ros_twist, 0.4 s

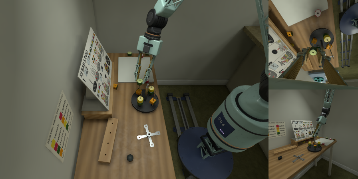R 572 -343 178, 28 33 -90, -76 65 0, 35. Base. Camera 821 286 874, -20 -61 -77, -96 26 5

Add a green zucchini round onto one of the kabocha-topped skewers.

twist: {linear: {x: 0.001, y: -0.001, z: -0.145}, angular: {x: 0.00, y: 0.00, z: 0.00}}
gripper: {position: 0.026}
cmd_vel: {linear: {x: 0.000, y: 0.000}, angular: {z: 0.000}}
